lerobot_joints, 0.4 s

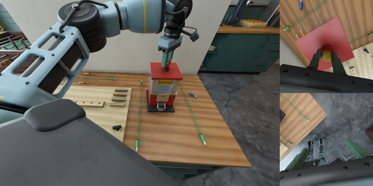R joints 148 54 -86 107 -57 114 -120, 378 -280 405, -1 1 -100, 0 -100 -1, 110. L joints 131 21 -103 62 -71 94 118, 607 175 269, 0 0 -100, -98 19 0, 31. Torso joints 453. Base. Head 32 45. Camera 155 43 520, 60 37 -71, 53 -85 0
{"right_j1.pos": 147.6, "right_j2.pos": 54.5, "right_j3.pos": -86.4, "right_j4.pos": 106.6, "right_j5.pos": -57.1, "right_j6.pos": 114.4, "right_j7.pos": -120.0, "right_grip.pos": 100, "left_j1.pos": 131.2, "left_j2.pos": 21.1, "left_j3.pos": -103.1, "left_j4.pos": 61.5, "left_j5.pos": -71.0, "left_j6.pos": 94.2, "left_j7.pos": 117.9, "left_grip.pos": 28, "t1.pos": 452.9, "forward.pos": 0.0, "left.pos": 0.0, "turn_left.pos": 0.0, "pan.pos": 32.1, "tilt.pos": 45.2}

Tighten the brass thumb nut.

{"right_j1.pos": 147.6, "right_j2.pos": 54.5, "right_j3.pos": -86.4, "right_j4.pos": 106.5, "right_j5.pos": -57.1, "right_j6.pos": 114.4, "right_j7.pos": -120.0, "right_grip.pos": 100, "left_j1.pos": 128.7, "left_j2.pos": 21.4, "left_j3.pos": -98.1, "left_j4.pos": 61.0, "left_j5.pos": -74.5, "left_j6.pos": 96.9, "left_j7.pos": 63.3, "left_grip.pos": 1, "t1.pos": 452.9, "forward.pos": 0.1, "left.pos": -0.1, "turn_left.pos": 0.0, "pan.pos": 32.1, "tilt.pos": 45.2}
